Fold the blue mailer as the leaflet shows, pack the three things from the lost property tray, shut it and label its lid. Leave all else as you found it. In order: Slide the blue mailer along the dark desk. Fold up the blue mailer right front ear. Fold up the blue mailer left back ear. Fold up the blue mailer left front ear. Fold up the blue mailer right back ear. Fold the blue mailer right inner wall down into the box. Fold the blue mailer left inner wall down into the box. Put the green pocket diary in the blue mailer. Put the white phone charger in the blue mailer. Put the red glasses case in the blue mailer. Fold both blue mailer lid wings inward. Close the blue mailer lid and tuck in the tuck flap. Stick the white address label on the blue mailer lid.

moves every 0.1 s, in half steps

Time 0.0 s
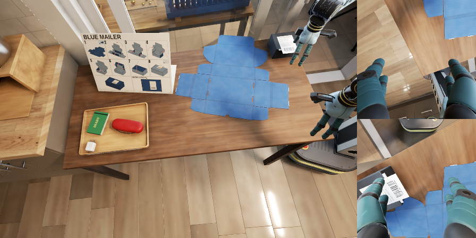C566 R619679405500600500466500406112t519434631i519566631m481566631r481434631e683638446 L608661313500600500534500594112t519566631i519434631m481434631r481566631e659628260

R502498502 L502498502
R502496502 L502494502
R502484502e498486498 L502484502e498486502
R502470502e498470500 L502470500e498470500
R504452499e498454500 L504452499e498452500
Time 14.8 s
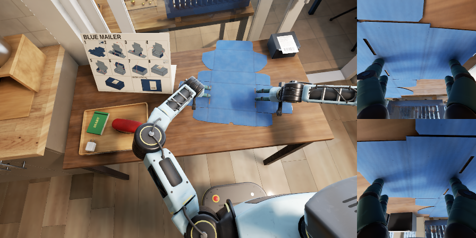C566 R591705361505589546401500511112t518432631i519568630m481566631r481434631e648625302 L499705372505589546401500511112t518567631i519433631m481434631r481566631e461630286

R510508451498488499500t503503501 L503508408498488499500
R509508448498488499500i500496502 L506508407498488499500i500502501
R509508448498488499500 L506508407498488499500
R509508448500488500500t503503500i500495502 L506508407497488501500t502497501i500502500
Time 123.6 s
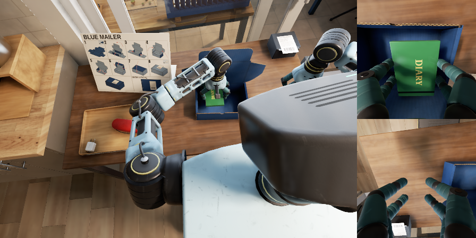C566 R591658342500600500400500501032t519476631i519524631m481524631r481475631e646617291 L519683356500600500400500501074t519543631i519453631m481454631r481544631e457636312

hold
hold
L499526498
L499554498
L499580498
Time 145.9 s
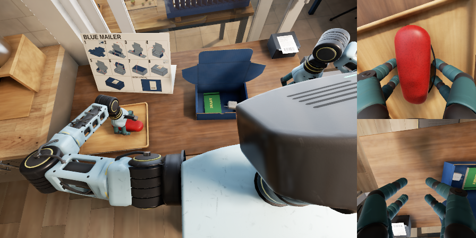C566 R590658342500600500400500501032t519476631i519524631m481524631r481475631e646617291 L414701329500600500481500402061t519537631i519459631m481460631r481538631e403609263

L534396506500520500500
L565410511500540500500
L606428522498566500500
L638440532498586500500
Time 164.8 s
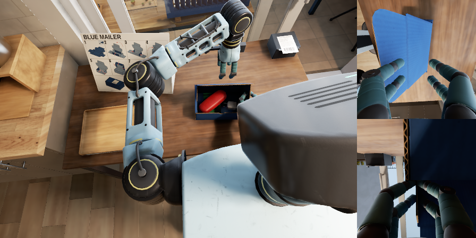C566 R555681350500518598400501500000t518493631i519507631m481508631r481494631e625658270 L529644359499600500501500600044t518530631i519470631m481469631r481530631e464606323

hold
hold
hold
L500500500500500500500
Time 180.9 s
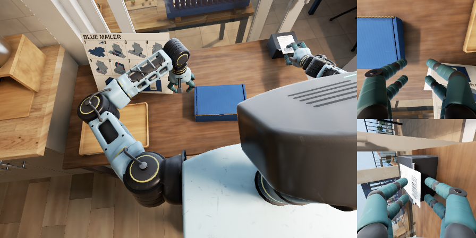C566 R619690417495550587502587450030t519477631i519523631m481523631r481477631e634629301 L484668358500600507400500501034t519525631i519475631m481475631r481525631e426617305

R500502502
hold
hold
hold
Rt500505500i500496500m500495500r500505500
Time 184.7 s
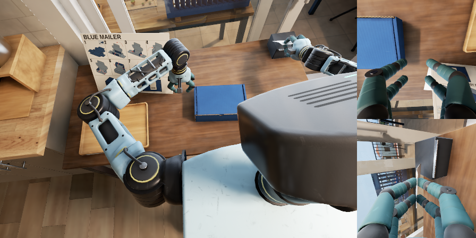C566 R606670408496550586502586450000t519495630i519507630m481505630r481494630e643618297 L484668358500600507400500501034t519525631i519475631m481475631r481525631e426617305

R376486389500502500500
R372488386m500487493r500515492
R374492389502502500500
R379494394
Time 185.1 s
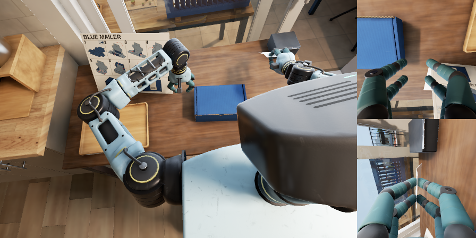C566 R585668390498550586502586450000t519495630i519507630m481505630r481494630e643620295 L484668358500600507400500501034t519525631i519475631m481475631r481525631e426617305

R384496399500502500500
R387498402500502500500
R387502404
R383504403500502500500e430548543
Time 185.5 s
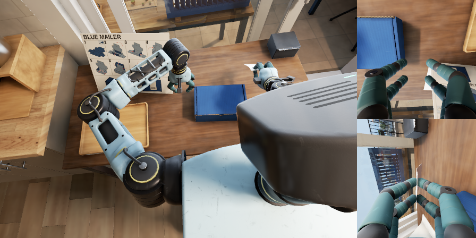C566 R566668373499550587501587450000t519495630i519507630m481505630r481494630e637627299 L484668359500600507400500501034t519525631i519475631m481475631r481525631e426617305

R381504403e417552547
R383504403500502500500e406554544
R390504407500502500500
R397504412
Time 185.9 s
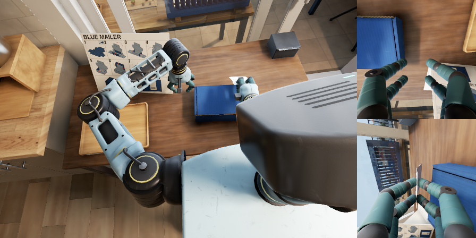C566 R546669357500550587501587450000t519495630i519507630m481505630r481494630e622636306 L484668359500600507400500501034t519525631i519475631m481475631r481525631e426617305

R411502424500502500500
R425502435
R452500458
R476500478
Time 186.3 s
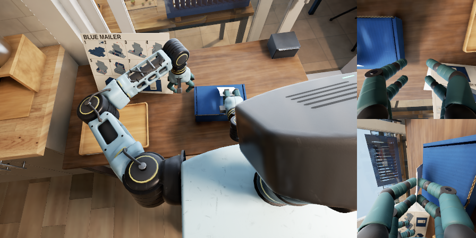C566 R532669346501550587500587450000t519495630i519507630m481505630r481494630e607643309 L484668358500600507400500501034t519525631i519475631m481475631r481525631e426617305

hold
R500500498500500502500
hold
hold
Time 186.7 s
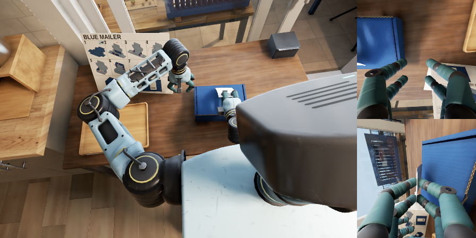C566 R531669345501550587500587450000t519495630i519507630m481505630r481494630e606643309 L484668359500600507400500501034t519525631i519475631m481475631r481525631e426617305

R500510500 L531502501
R502522500500502500500i500491496r500516492 L562504506498500500500e543502535
R502532499 L596506510e570504551
R503534495 L614506512498502501500
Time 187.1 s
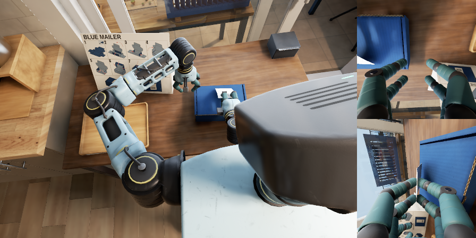C566 R531672345501550587499587450000t519495630i519507630m481505630r481494630e606644308 L492669360500600506400500501034t519525631i519475631m481475631r481525631e431617309

R501534486 L626508513498502501500
R501532480 L630508514
R501532480 L629510511498500500500
R502534484 L623512510498500500500
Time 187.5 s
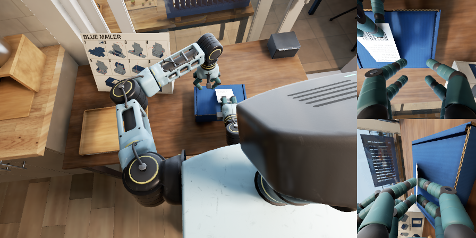C566 R531678343501550587499587450000t519495630i519507630m481505630r481494630e606646306 L513671362499600504400499501034t519525631i519475631m481475631r481525631e450619318

R501534488 L609516507
R500532490 L591520505499500498500
R500522492 L563534496
L536550486
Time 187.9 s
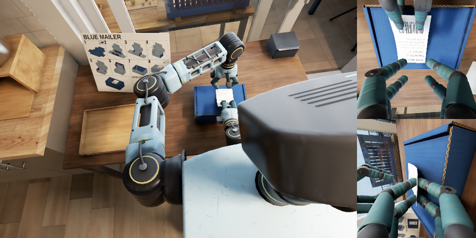C566 R532684341501550587499587450000t519495630i519507630m481505630r481494630e606648304 L530674363500600502400500501034t519525631i519475631m481475631r481525631e465620321

L515560479e510524494
L505562479e499520494
L500552484e499516496
Rr500516491 L498540489e501518494
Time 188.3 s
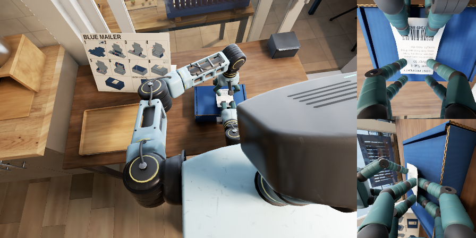C566 R531684341501550586499586450000t519495630i519507630m481505630r481494630e606648304 L532684360500600502400500501034t519525631i519475631m481475631r481525631e466624320

L499528494
L499520496
hold
Lt500500501
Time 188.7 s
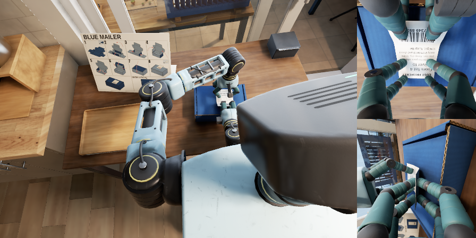C566 R532684341502550586499586450000t519495630i519507630m481506630r481494630e606648304 L532687360500600502400500501034t519525630i519475630m481475631r481525631e467625319

Lt500499500i500503500m500503499r500496499
Lt500495500i500508499m500509498r500491498
Lt500494499i500511498m500511497r500489497
Lm500509498
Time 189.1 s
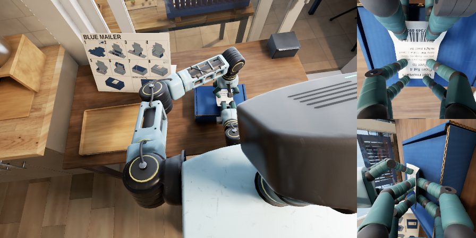C566 R532684341502550586499586450000t519495630i519507630m481506630r481494630e606648304 L532687360500600502400500501030t519524630i519479630m481481629r481518629e467625319

R499494496502496500500t500504498i500495498m500493497r500508496 Li500505499m500503500r500498500
R499490496502492500500t500501500i500501500m500501500r500501500 Lt500497500i500499500m500497501r500503501
R501490494502484500500t500498500i500502500m500502500r500498500 L503512497502500499500t500499501i500496501m500495502r500505502
R502490492500474500500t500496500i500504500m500503500r500495500 Li500495501m500494501r500505501
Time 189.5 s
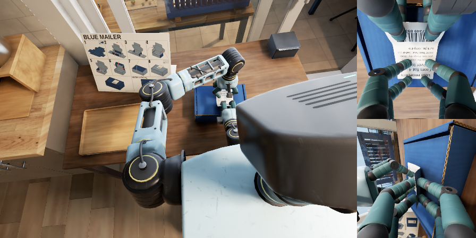C566 R531684341498550587501587450000t519494631i519509630m481510632r481494630e607647305 L531687360499600502400499502023t519523629i519483629m481484629r481517629e467625319

R504494491500462500500t500490500i500507500m500506499r500491500 Lt500500501i500494502r500505501
R505494489500448502500t500490500i500509500m500505498r500492500 L502512499m500495501
R505496487500442502500t500493501i500509501m500504498r500494501 Lt500501501i500495502m500495501r500504501
R506496483500444502500i500507500m500501497 Li500495502
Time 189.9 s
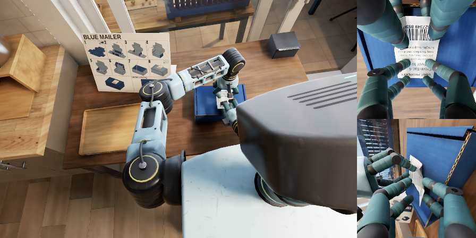C566 R532683341476550584514587452019t519484631i519519631m481517631r481486631e619640305 L532687360499600502400499502025t519523630i519482629m481481629r481520630e467625319

R506496481498458500500i500504500
R503496476i500501500m500499499r500499500 Lr500503501
R500498471498492500500i500498500m500496499 Li500495501
R497498467498502500500i500496500 Lr500503501
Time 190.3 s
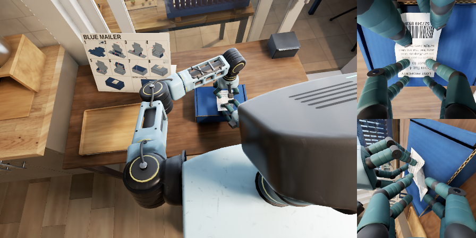C566 R532683338462550578522587456023t519483632i519523632m481521632r481485631e626635303 L532687360500600502400500502027t519523630i519480630m481479630r481521630e467625319

R495496460498508500500i500496499m500494498
R494496455500514500500i500496499m500495499 Lm500497501
R495496452500524502500i500495498m500498500
R493496451498536501500i500494498m500500501e439552496
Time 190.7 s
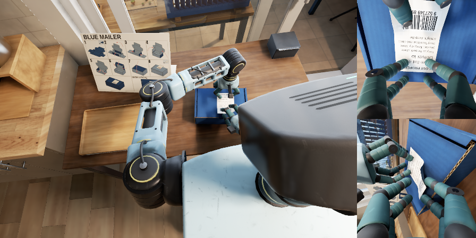C566 R532683333468549581519587454022t519483632i519521632m481515630r481484631e623640302 L532687359500600502400500502028t519523630i519478630m481477630r481522630e467625319

R492496453498544500500
R491498459498546500500i500497500
R493500468500538500500
hold
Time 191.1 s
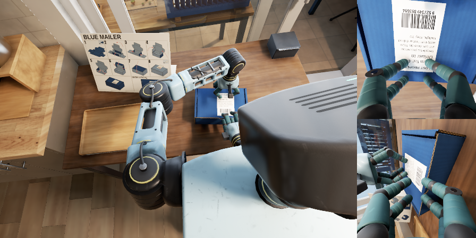C566 R531682325488550586507587450016t519484632i519516631m481516631r481484631e610649301 L532687359500600502400500502028t519522630i519478630m481477630r481522630e467625319

hold
hold
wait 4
R500500502
hold
